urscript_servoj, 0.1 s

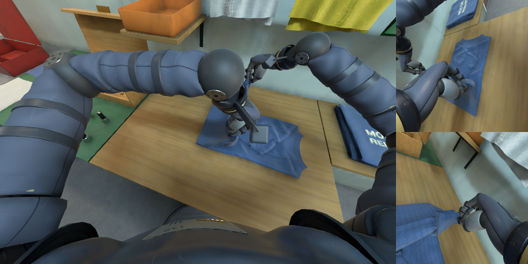R joints 73 59 -59 107 66 -63 26, 602 -243 971, 19 7 -98, 92 34 21, 0, tips 16 44 122, 21 57 125, 4 56 124, -13 52 122, -27 55 109. L joints 96 7 -79 116 76 -78 39, 345 -124 970, 6 13 -99, -34 93 11, 0, tips 16 -43 122, 21 -58 125, 5 -58 125, -12 -54 122, -28 -56 110. Torso joints 591. Base. Head -3 54. Camera 123 -4 1292, 58 -3 -81, -5 -100 0
servoj([1.2770, 1.0349, -1.0382, 1.8606, 1.1525, -1.0952, 0.4492]) # right
rq_move(255) # right
set_thumb([0.016, 0.044, 0.122]) # right
set_index([0.021, 0.057, 0.125]) # right
set_middle([0.004, 0.056, 0.124]) # right
set_ring([-0.013, 0.052, 0.122]) # right
set_little([-0.027, 0.055, 0.109]) # right
servoj([1.6677, 0.1251, -1.3706, 2.0260, 1.3331, -1.3604, 0.6813]) # left
rq_move(255) # left
set_thumb([0.016, -0.043, 0.122]) # left
set_index([0.021, -0.058, 0.125]) # left
set_middle([0.005, -0.058, 0.125]) # left
set_ring([-0.012, -0.054, 0.122]) # left
set_little([-0.028, -0.056, 0.110]) # left
set_torso([0.591])
set_base([0.000, 0.000, 0.0000])
set_head([-0.0493, 0.9512])

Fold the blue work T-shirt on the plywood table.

servoj([1.2892, 0.9729, -1.0481, 1.8327, 1.1420, -1.1027, 0.4412]) # right
set_thumb([0.017, 0.053, 0.118]) # right
set_index([0.021, 0.048, 0.122]) # right
set_middle([0.004, 0.054, 0.123]) # right
set_ring([-0.013, 0.053, 0.122]) # right
servoj([1.6766, 0.1639, -1.3741, 2.0557, 1.3359, -1.3636, 0.7084]) # left
rq_move(254) # left
set_thumb([0.017, -0.053, 0.118]) # left
set_index([0.020, -0.050, 0.122]) # left
set_middle([0.005, -0.055, 0.123]) # left
set_base([0.000, 0.000, -0.0334])
set_head([-0.0479, 0.9507])
